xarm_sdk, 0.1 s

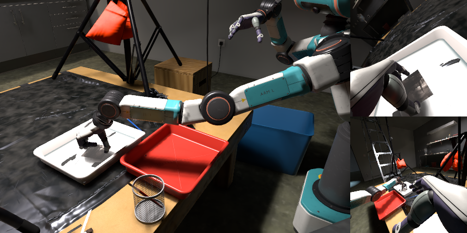R 479 -20 349, -27 72 -64, 83 51 22, 93, tips 15 -10 122, 21 103 119, 4 105 123, -13 105 119, -28 101 98. L 799 541 18, -2 -1 -100, -94 -33 3, 43, tips 13 -4 123, 21 -88 123, 6 -36 87, -8 -31 78, -18 -33 70. Camera 158 1019 558, 47 -74 -48, -85 -53 0
right.set_servo_cartesian([478.9, -19.7, 349.3, 160.5, -47.6, 136.0])
right.set_gripper_position(850)
right.move_thumb(14.8, -9.7, 122.0)
right.move_index(21.3, 103.4, 119.1)
right.move_middle(3.9, 105.1, 122.9)
right.move_ring(-12.6, 105.4, 119.5)
right.move_little(-28.4, 101.5, 98.4)
left.set_servo_cartesian([798.7, 541.1, 17.7, 178.5, -0.1, -70.5])
left.set_gripper_position(390)
left.move_thumb(13.4, -4.2, 122.6)
left.move_index(21.1, -87.8, 123.0)
left.move_middle(6.5, -36.2, 87.1)
left.move_ring(-8.2, -31.3, 78.2)
left.move_little(-18.3, -32.5, 70.2)

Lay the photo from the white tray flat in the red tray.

right.set_servo_cartesian([479.4, -19.3, 349.2, 160.5, -47.6, 136.0])
left.set_servo_cartesian([798.0, 541.5, 12.2, 178.7, 0.0, -70.6])
left.set_gripper_position(413)
left.move_thumb(11.4, -3.2, 122.6)
left.move_index(22.1, -92.2, 121.9)
left.move_ring(-8.2, -31.2, 78.1)
left.move_little(-17.4, -32.4, 70.2)
